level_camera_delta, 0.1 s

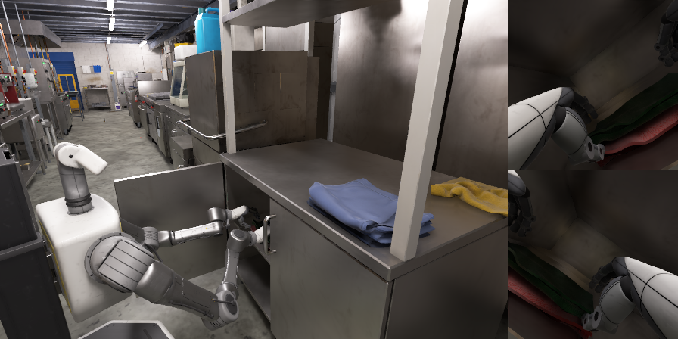R 82 781 1206, 54 77 34, 65 -64 41, 48, tips 13 18 134, 25 83 135, 6 83 135, -11 84 131. L -23 781 1394, 56 77 31, -67 64 -37, 49, tips 13 -18 134, 25 -84 135, 6 -83 135, -11 -83 131. Base. Camera 1280, -1 32 95, 100 2 0

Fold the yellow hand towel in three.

R483499490499499500499t499500500i500500500m500500500 L481499488499499501501t500500500i499499500m500500500 B500500500
